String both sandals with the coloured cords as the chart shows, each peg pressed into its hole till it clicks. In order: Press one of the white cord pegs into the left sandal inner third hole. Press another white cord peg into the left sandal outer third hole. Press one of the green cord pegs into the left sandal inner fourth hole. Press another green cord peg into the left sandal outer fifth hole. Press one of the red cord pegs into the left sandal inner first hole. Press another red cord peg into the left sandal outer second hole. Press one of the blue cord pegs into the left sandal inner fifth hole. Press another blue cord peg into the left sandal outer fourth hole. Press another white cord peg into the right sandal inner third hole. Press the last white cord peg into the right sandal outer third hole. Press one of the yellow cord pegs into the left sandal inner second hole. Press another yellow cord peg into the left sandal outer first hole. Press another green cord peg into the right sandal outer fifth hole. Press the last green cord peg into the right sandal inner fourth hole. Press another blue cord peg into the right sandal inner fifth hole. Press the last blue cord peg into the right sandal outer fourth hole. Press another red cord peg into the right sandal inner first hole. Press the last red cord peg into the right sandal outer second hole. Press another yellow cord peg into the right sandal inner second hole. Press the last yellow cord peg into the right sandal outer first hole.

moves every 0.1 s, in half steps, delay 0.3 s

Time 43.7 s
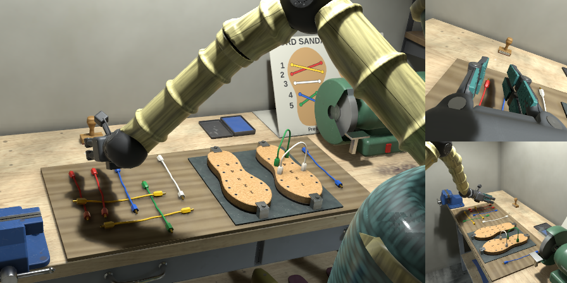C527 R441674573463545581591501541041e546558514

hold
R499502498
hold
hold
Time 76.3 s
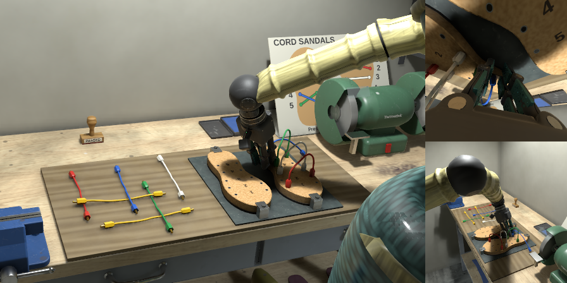C527 R545683596529590531426500567019e629572550

R492448491498502501500
R491422489496504501500
R503410497493504501500
R519414513492506499505
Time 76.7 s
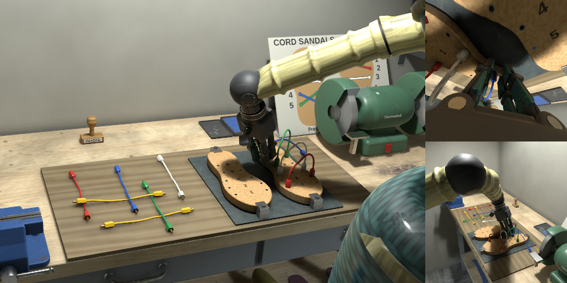C527 R544679596529591531426500568019e630571550

R544442539489508499500
R567474559489506499505
R581498573490506501500
R583512574490506501500
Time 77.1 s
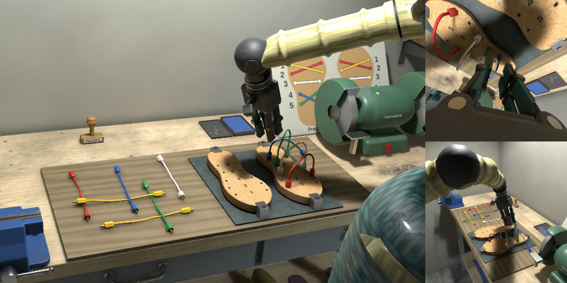C527 R547660597529592525429503570024e635565546

R577532568492506499500
R567546559492506499500
R547544542494504500500
R527536525497502500500
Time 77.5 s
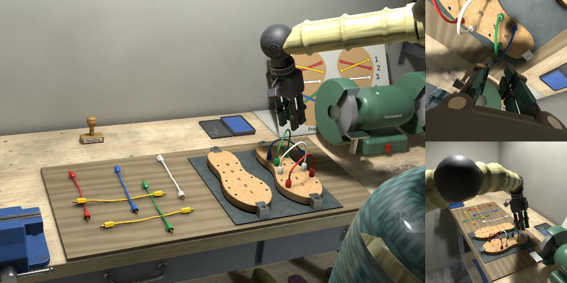C527 R564661613529594516432509573028e646569547

R511518509
hold
hold
hold
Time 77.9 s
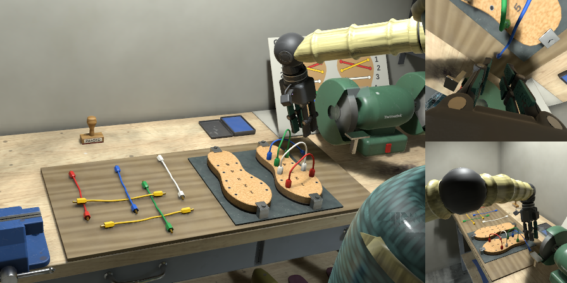C527 R573670621530595510434512574028e649576549

hold
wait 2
R503514500500502500500
R505530503499504498495
R508544503499504498500
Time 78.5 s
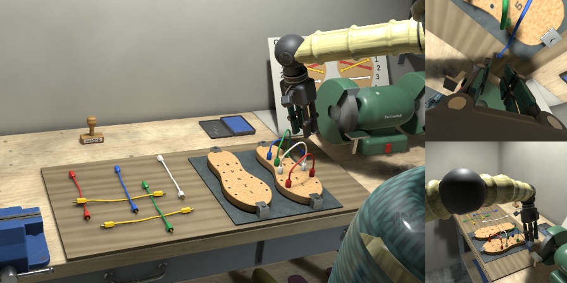C527 R573670621530595511434512574028e649577549

R508550503500504500500
R510544502
R507532499
R504522499500500500500
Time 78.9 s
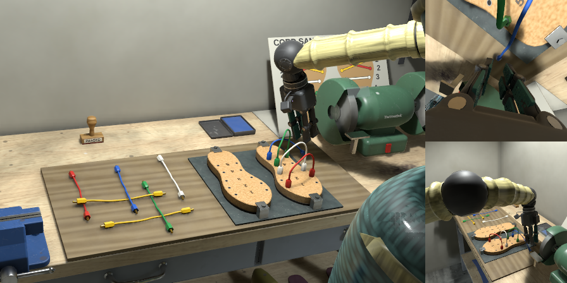C527 R574676622531595510436513576023e648579550

R503514497
R500506497
hold
hold
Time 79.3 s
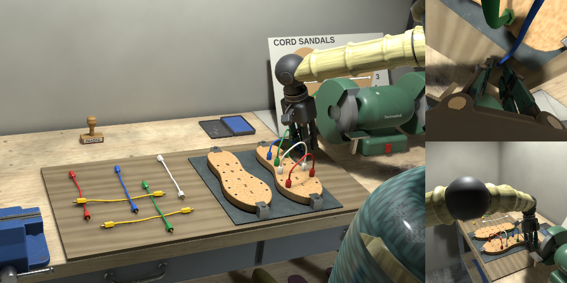C527 R576684622531595509437513576023e648582552

R499498498500500500477
hold
hold
hold
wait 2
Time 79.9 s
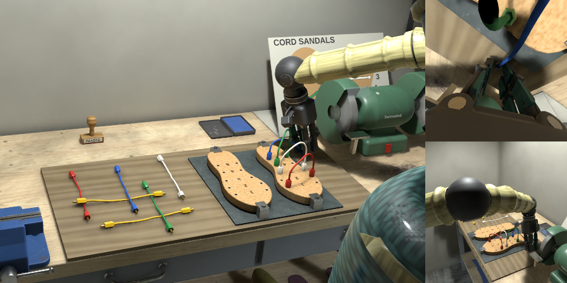C527 R576685622531595509437513576023e648583552

hold
hold
R499486498498502504500
R498470494495504510500
R497446487490506519500
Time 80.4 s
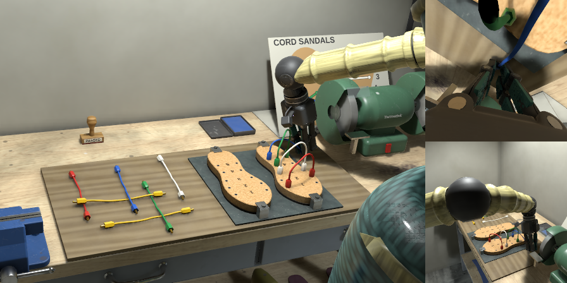C527 R576685622531595509437513576013e648583552

R496432477484510530500
R491438463480516538500
R483458446479518542500
R475482434481518545500
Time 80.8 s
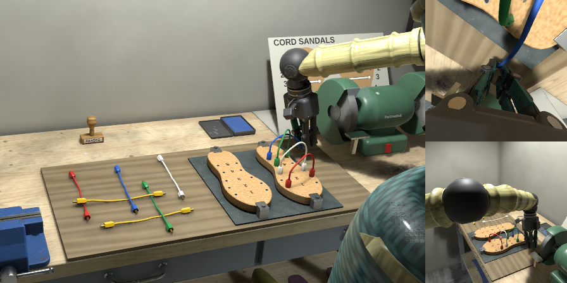C527 R576679621523597505438511578013e653582550

R473502429481518545500
R476520436484516540500
R482530452489514530500
R488532471493508519500
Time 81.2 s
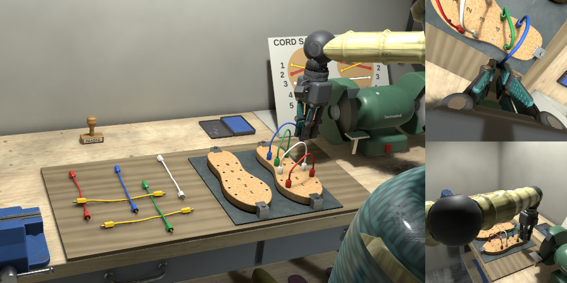C527 R572669610493599490446504584013e671587546

R494524487
R498512494
hold
hold
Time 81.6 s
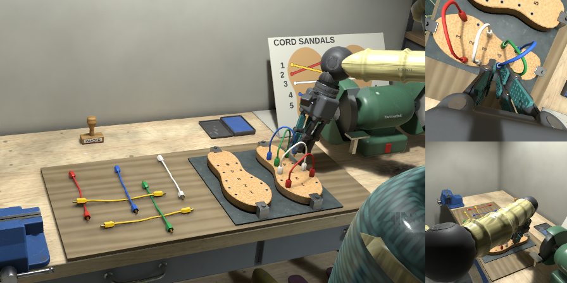C527 R568675600470594484454500589013e683596543

hold
hold
hold
hold
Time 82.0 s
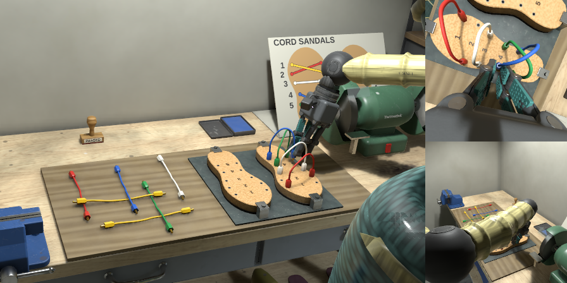C527 R568676599469594484454500589013e683597543

R498504501
R498510501
R497510500
R499506498
R499506498
R499508498
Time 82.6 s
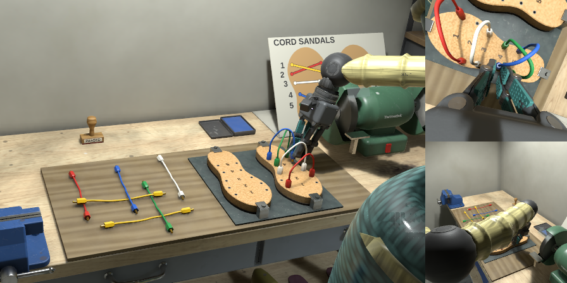C527 R568677600469594484453500589013e683597543

R499510498
R500510500
R500508500
R500506500500502500500
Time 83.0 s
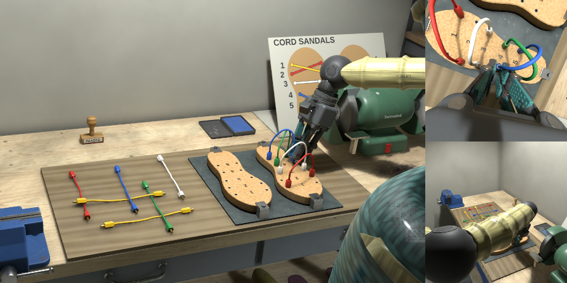C527 R568679600469594483453500588011e682597543

hold
hold
R500512500
R500518500
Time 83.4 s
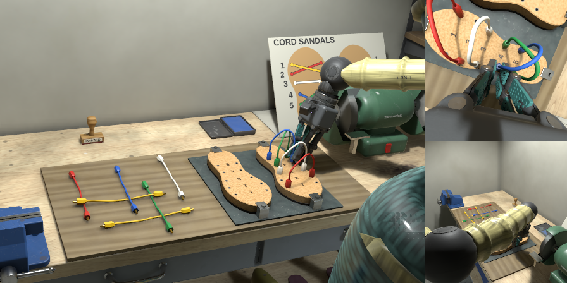C527 R568680599468593483454500589011e683598543

R500520500
R500522500
hold
hold
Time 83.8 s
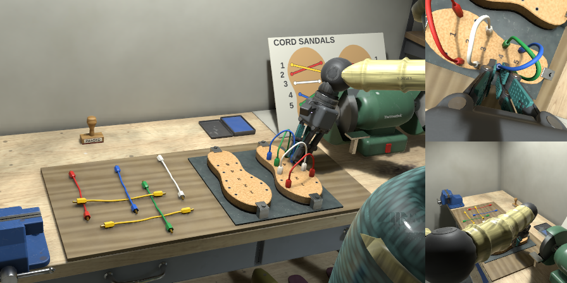C527 R568680599468593483454500589011e683598543

R500508500500500497510
R500504500500500497508
R499502498
R499494498
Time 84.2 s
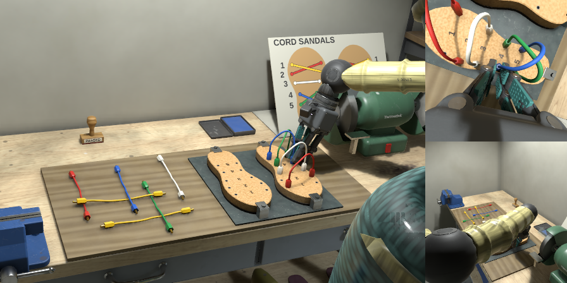C527 R568681599467593483454500589011e683599543

R500484500
R503470503
R508442503500502500500
R510416505500506503500
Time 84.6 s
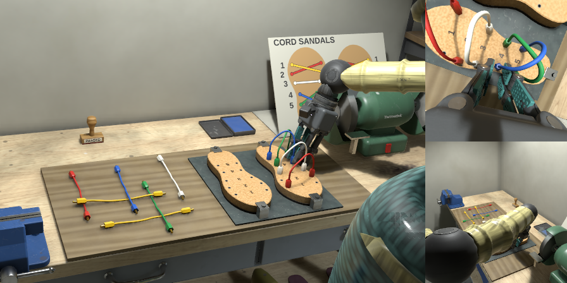C527 R568681600468593483454500589019e682598543

R497404505497518508500
R476408505495532512506
R444434503494540518500
R418462500494544521506
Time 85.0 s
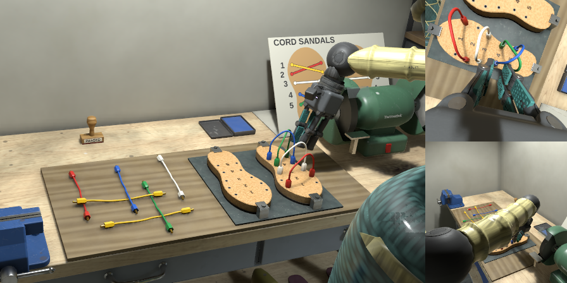C527 R570667601466593484458500591019e685596541

R401486496497546521500
R393500495500546524506
R391508494502546524500
R394508494504548523504
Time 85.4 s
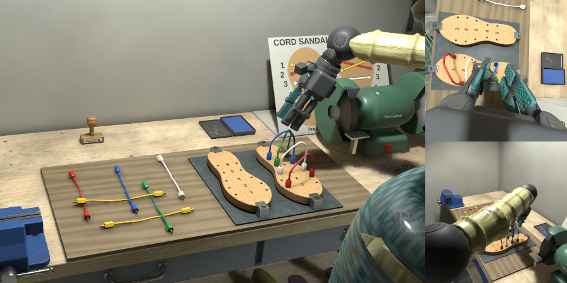C527 R556655602450587493487500599030e686593540

R404506493504542520500
R414504492506536519500
R424506494506532516500e431438506
R435504495506528513500e430438502
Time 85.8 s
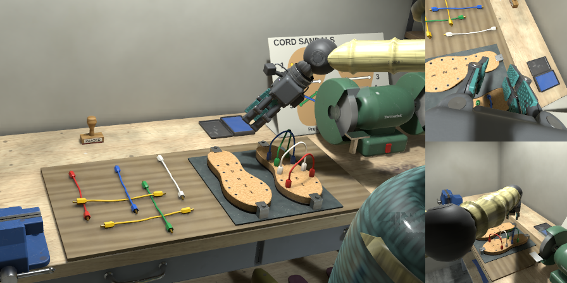C527 R534656601438577514522500598040e677587543

R442504494508524512500e439460505
R445504495508524509500e452496515
R442506494506524510500e460528524
R435508495508526512500e455546531
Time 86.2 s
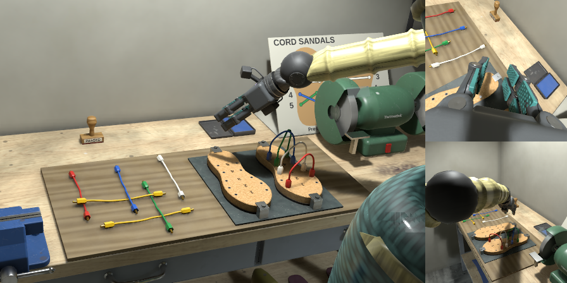C527 R520657600435571529541501591041e663575545

R425508496510530512500
R418510494513534512500
R410526493516540515500
R407544493517544517500
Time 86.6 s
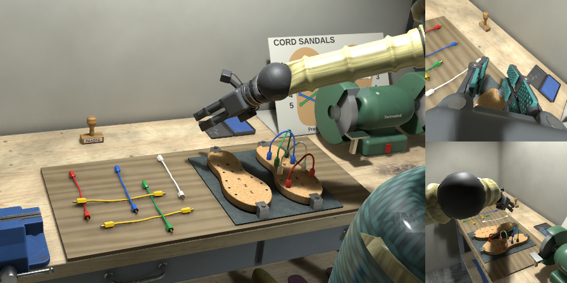C527 R505658599438563546559500581041e652578549

R417568493519546516500
R434580491519542513500
R458570491516530510500
R478550496512518505500
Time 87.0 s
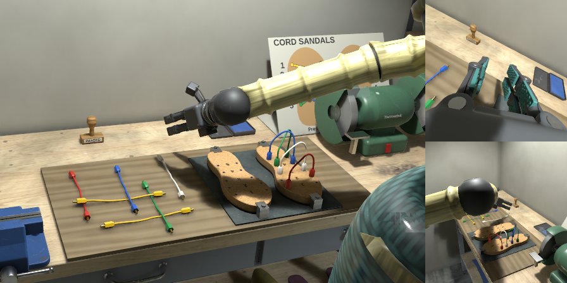C527 R486665598449552569581500559041e630588556

R492526497
hold
hold
hold
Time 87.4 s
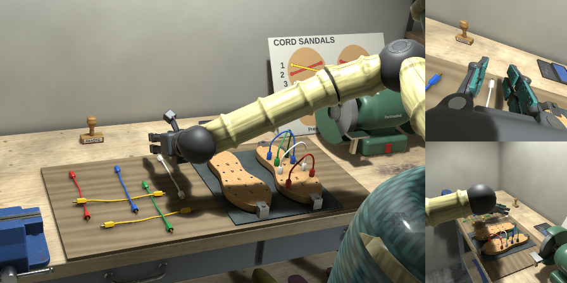C527 R478678597462542582591500542041e608600559

hold
hold
hold
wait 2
R500500500
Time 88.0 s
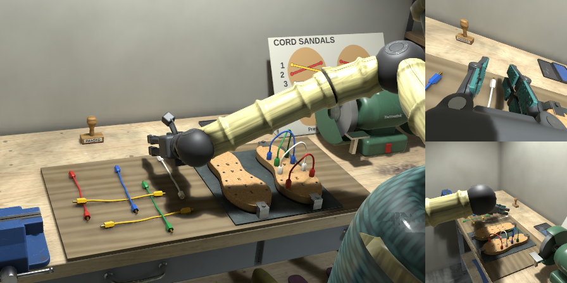C527 R478679597462542582591500542041e607601559

R501500502
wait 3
R498510501500500500490
R501522504500500500485
R501530510
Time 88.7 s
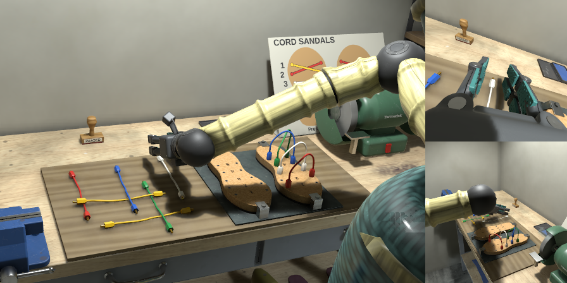C527 R478679597462542582591500542041e607601559

R499530511
R498522510
R498514507
hold
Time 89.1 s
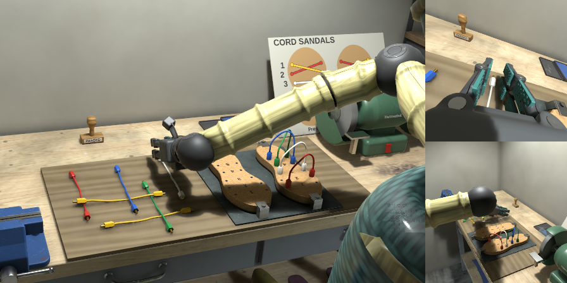C527 R478683599462542582591500542025e606603559

hold
R500500500500500500475
hold
hold
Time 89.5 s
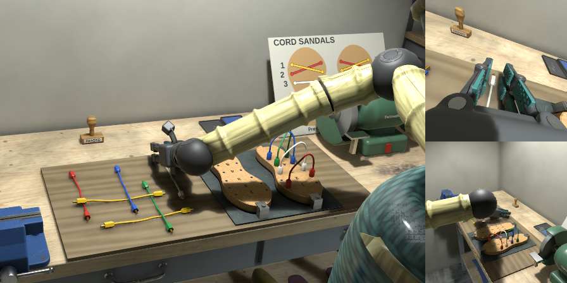C527 R478686600462542582591500542025e605605559

R499500498
hold
hold
R500488497
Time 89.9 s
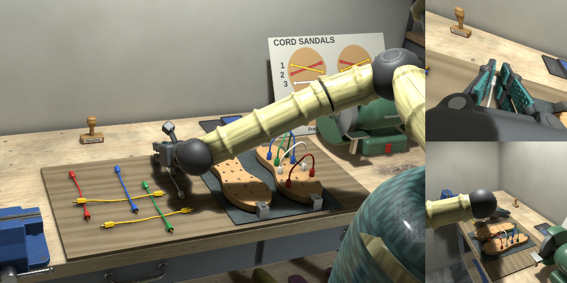C527 R478686600462542582591500542013e605605559

R505470496497504500500
R506446495492512497500
R508428493485522495500
R506420492478534493500
R506420492472540492500
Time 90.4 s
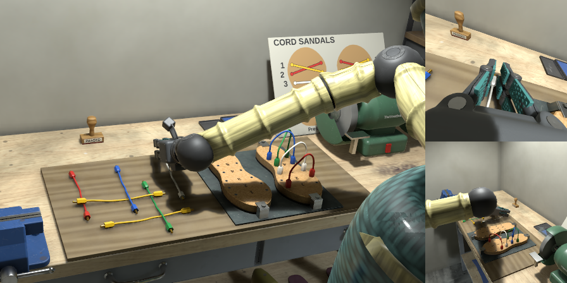C527 R479682600464543583592500540013e606604559

R508422491471542494500
R513424491469544495500
R522430486470544496500
R530438482472542501500
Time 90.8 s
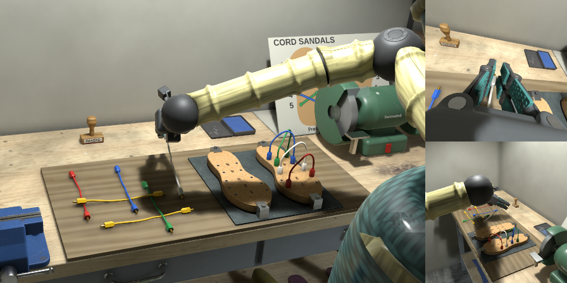C527 R480668599483556581598501520013e602593556

R541450477471542504500
R550460475470544505500
R556472473471544506500
R557482472472544508500
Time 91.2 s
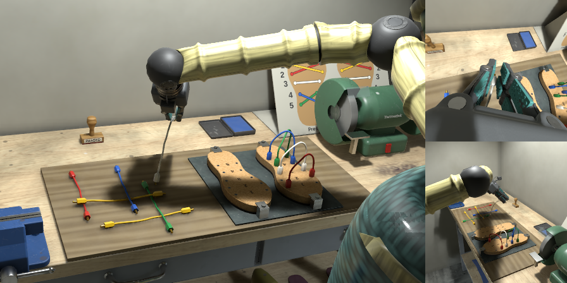C527 R485653596507573568599501489013e598586554

R562490470474542512500
R566496469473542515500e559520513
R569498470475544517500e570524514
R569500470475544517500
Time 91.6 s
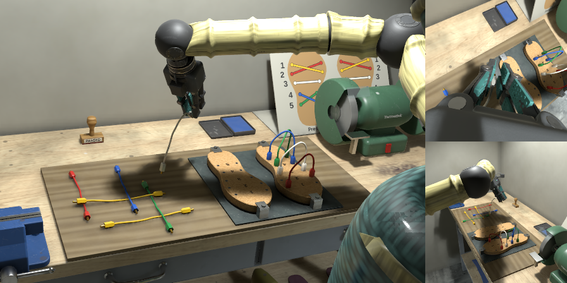C527 R498646589522587544589501454013e603585554

R569500467477542520500
R571504465479542521500
R572508467480542523500
R568516468481542524500
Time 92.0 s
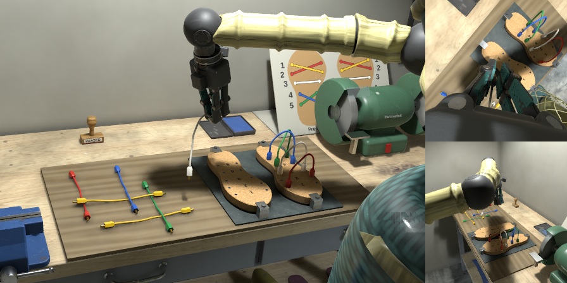C527 R513646583519596520570501429013e618589557

R556530473484534527500
R544546483485524529500e597558493
R533558495483514533500e591564490
R528566505483506536500e588560485
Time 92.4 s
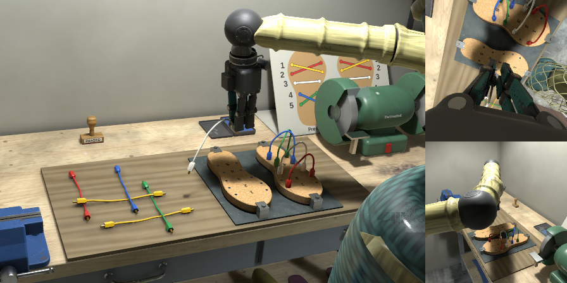C527 R526648576508600505548501412013e640594557

R530564511485500534500e586558481
R535560512485500534500
R532560512488500532500
R528556511490500525500
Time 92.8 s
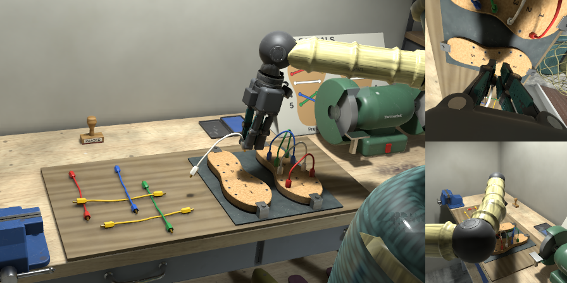C527 R535662575482598492538500407013e660606555

R518542508495500515500
R508528503
R502512499500500503500
hold
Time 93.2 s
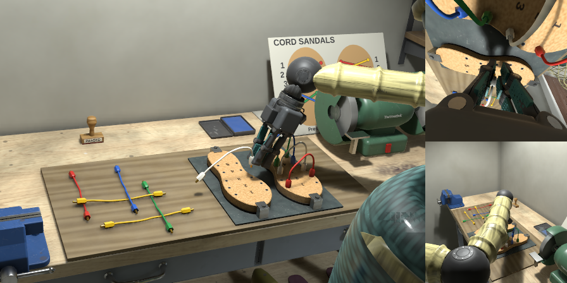C527 R541674578462591484538500408013e675617550

R500500500
hold
hold
hold
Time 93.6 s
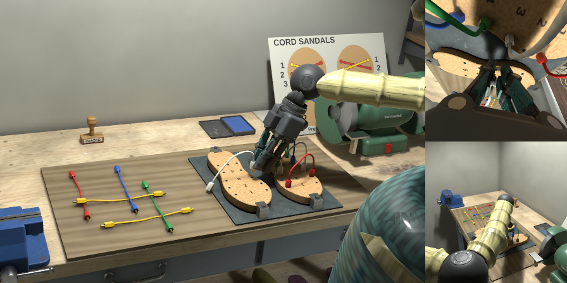C527 R542676578460590484538500408013e678618549

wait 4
R497498497
hold
hold
hold
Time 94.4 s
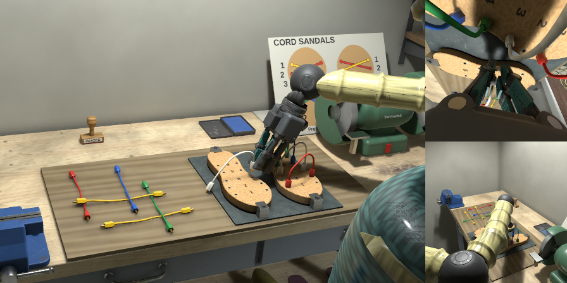C527 R542677578460590484538500408013e678618549

R500504497
R500510494
R500510494
R500506497
R500506500
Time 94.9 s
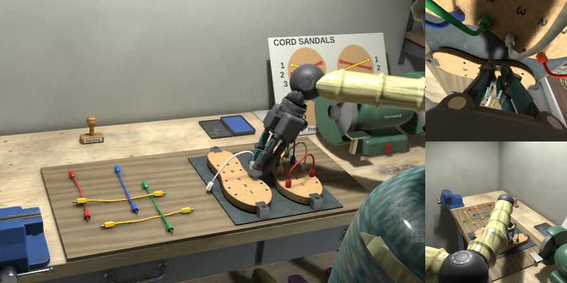C527 R541677578460590484538500408013e677618549

R500508500
R499510498
R499508498
R499504498
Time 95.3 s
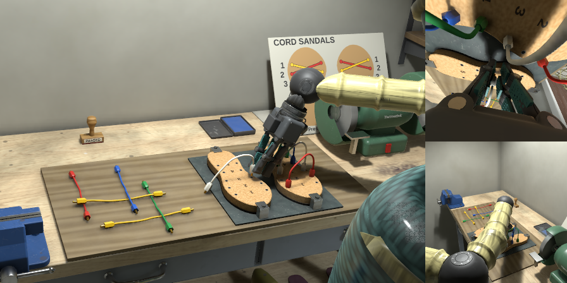C527 R542679577460590484538500408013e678619549

hold
hold
R499508498
R499514498
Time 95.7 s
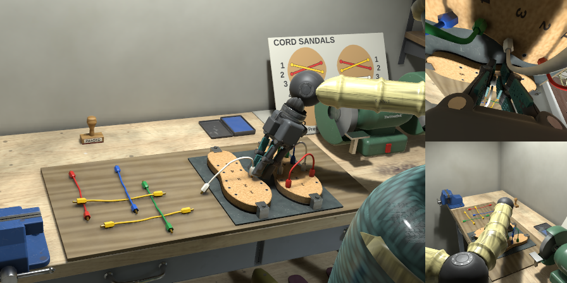C527 R542681577460590484538500407013e678619549

R499516498
R499516498
R499516498500500497500
hold
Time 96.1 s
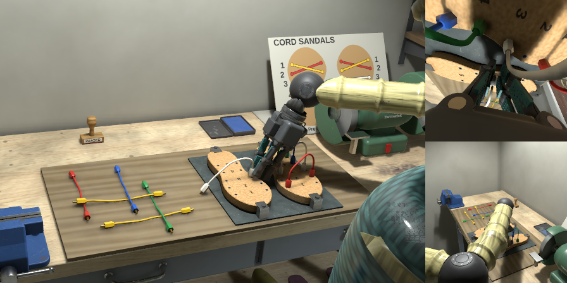C527 R542681577460590484538501407013e678619549

hold
hold
hold
hold
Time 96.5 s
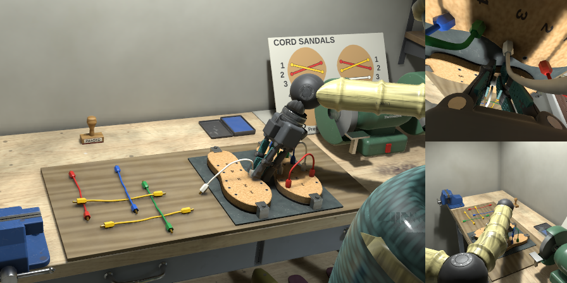C527 R542682577460590484538501407013e678620549

R499504498500500497510
R499500498500500497506
hold
R499498498
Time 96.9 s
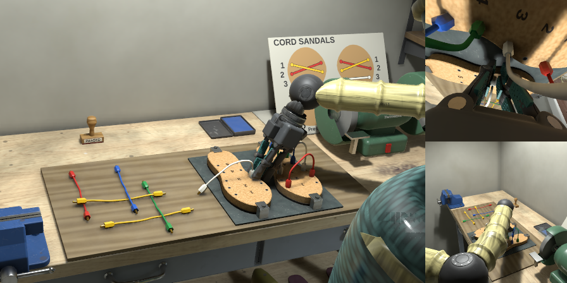C527 R542683577460590484538500407013e678620549

R500490500
R503474500
R504446502e507492496
R499426498502500499503e502486499
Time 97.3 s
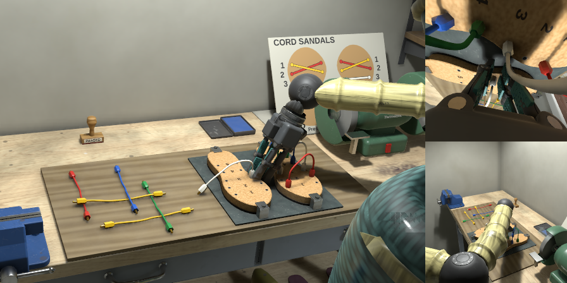C527 R542683577461591484538500407019e677620549

R472428489e477480510
R441442477500500497508
R413472467499502496500
R397496460500502497500
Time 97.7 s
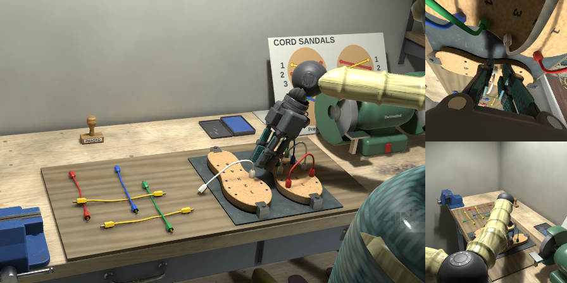C527 R542672578461591485538500407019e678618548

R392514458500500497503
R401520462502500499500e409496526
R424520470502500499500e433504518
R452516481e457508511
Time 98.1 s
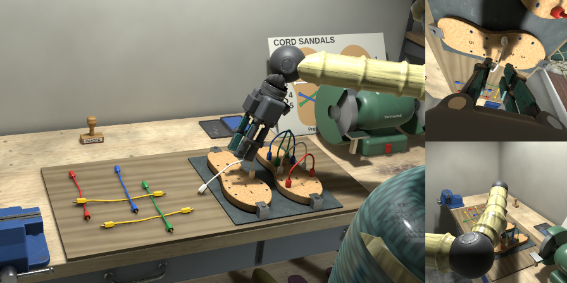C527 R525665571463592485537499407027e663612554

R478508490e480500504
R493504495e496502501
hold
hold
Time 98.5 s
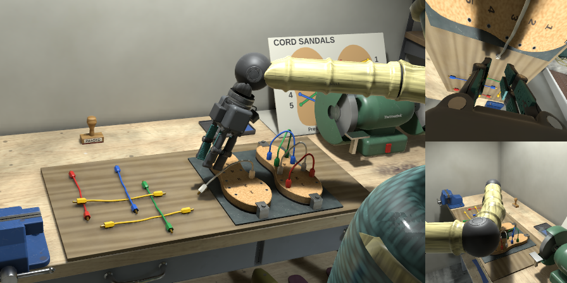C527 R508669565464592485537499407030e648612558

hold
hold
hold
R496514498502500499497
R490530495502498499493
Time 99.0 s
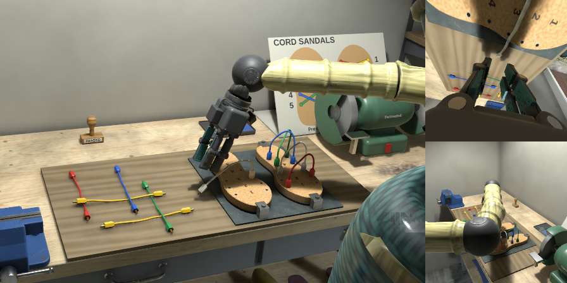C527 R507670565464592485537499407030e647613559

R488544492
R489548494500496500500
R490544495
R492534497
